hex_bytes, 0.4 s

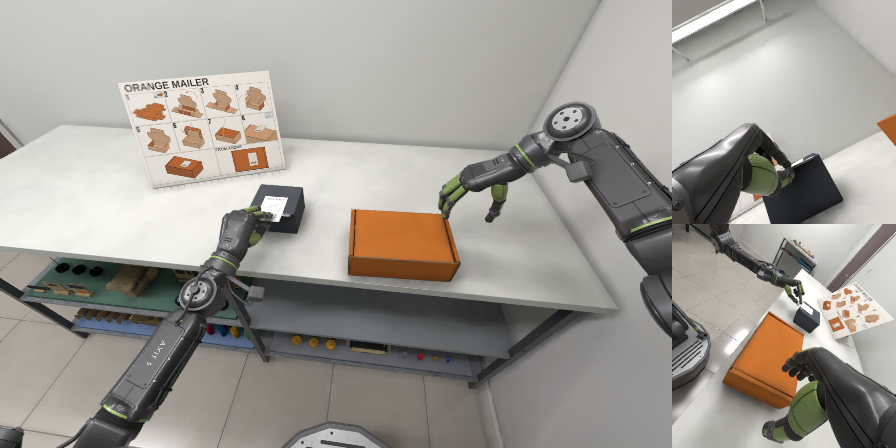R 284 406 422, -2 100 -5, -99 -1 17, 75, tips 15 1 124, 21 92 125, 4 92 125, -12 93 122, -28 94 107. L -163 459 462, 35 45 82, -5 89 -46, 0, tips 15 -40 124, 16 -54 126, 6 -44 69, -10 -40 62, -21 -39 56. Base. Head 7 46. Camera 1337, 0 72 70, 100 0 0

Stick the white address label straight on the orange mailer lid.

7FC8018038008008005C57FF85E8007FF78C80080079E80080179E80080676F8178206DD7A9800800800FFF8008008008008008008007FF7DB8017FA7DE7F77FC7E2800800800800800
